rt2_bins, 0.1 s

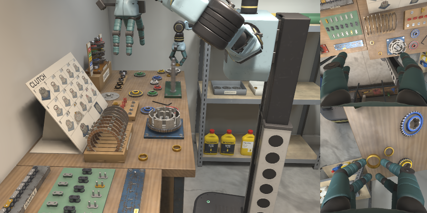R 398 -521 88, 0 -1 -100, 100 -7 1, 28, tips 19 -22 131, 19 22 131, -19 12 128, -19 -11 128. L 403 379 387, 0 0 -100, 0 -100 0, 112, tips 19 66 131, 19 -66 131, -19 -66 131, -19 66 131. Base. Camera 140 1147 561, 20 -89 -42, -98 -22 0

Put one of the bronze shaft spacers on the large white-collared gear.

0 128 144 139 128 128 126 225 128 127 128 128 130 129 128 130 129 128 126 129 128 128 128 128 128 128 0 128 128 128 128 128 128 128 128 128 128 128 128 128 128 128
